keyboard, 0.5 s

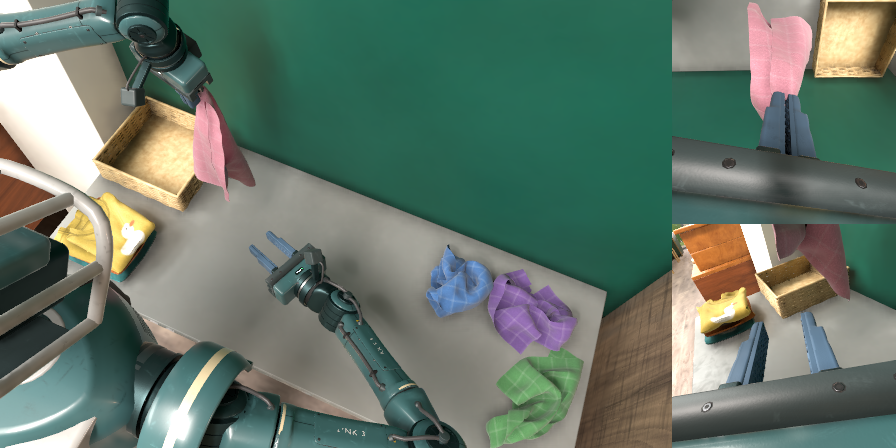R -97 965 482, -70 14 70, 71 0 71, 33. L -205 697 613, 8 98 19, -79 -6 61, 2. Base. Camera 1911, 4 88 48, 100 -5 0

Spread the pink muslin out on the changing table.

L> x2
